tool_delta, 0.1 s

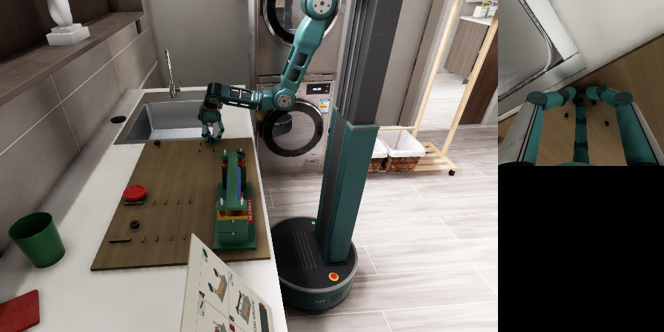R -178 644 1182, 0 100 0, 56 0 -83, 20, tips 0 -18 152, 16 9 152, -17 10 152. Base. Camera 672, -1 56 83, 100 2 0

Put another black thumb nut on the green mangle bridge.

R500500494500500500485t500511495i485492492m515491493 B500500500
